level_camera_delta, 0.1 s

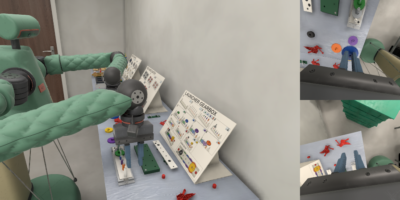R -35 391 471, 5 98 -17, -95 0 -31, 25. L -179 450 924, 0 100 0, -95 0 -30, 12. Base. Camera 613, 1 37 93, 100 -3 0

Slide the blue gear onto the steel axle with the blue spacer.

R500500500500500500500 L514511445499500499488 B500500500
